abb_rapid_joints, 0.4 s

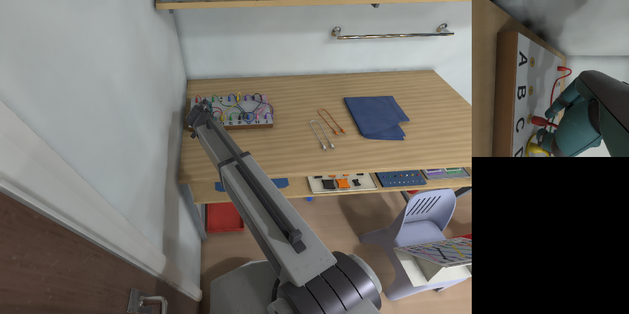R joints -23 82 170 -43 -39 -3, 807 212 891, 40 -57 -72, 83 56 1, 3, tips 14 31 122, 15 64 123, 7 34 80, -8 29 74, -18 31 66. Torso joints 635. Base. Head -5 53. Camera 28 166 1606, 60 -5 -80, -8 -100 0
MoveAbsJ [-23.2,82.1,170.0,-42.6,-39.2,-3.3], vmax, fine, tool0;
g_MoveTo 2.8;
Set_thumb [14.4,31.3,121.6];
Set_index [15.4,64.4,122.5];
Set_middle [6.9,33.9,80.3];
Set_ring [-8.3,29.1,73.9];
Set_little [-18.4,31.2,65.6];
Set_torso [634.6];
Set_base [0.0,0.0,0.0];
Set_head [-4.6,53.2];

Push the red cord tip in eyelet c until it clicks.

g_MoveTo 0.2;
Set_thumb [15.0,36.8,122.1];
Set_index [15.9,62.6,122.0];
Set_middle [5.9,36.8,87.0];
Set_ring [-8.4,31.4,78.3];
Set_little [-17.5,32.0,70.9];
Set_base [0.0,0.3,0.0];
